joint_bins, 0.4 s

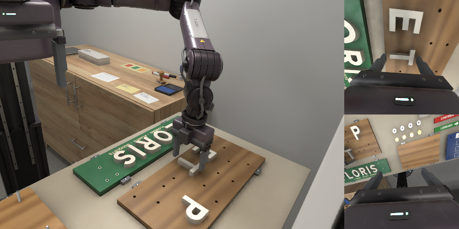R joints 157 3 -141 109 -27 51 -165, 434 -34 322, 0 0 -100, 0 -100 0, 110. L joints 89 60 -114 94 -65 -3 43, 462 347 31, 0 1 -100, 98 18 0, 84. Torso joints 887. Base. Camera 851 -98 479, -65 60 -46, 65 76 9

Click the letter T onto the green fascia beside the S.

128 128 128 128 128 128 128 255 122 125 127 123 134 127 126 194 128 128 128 128
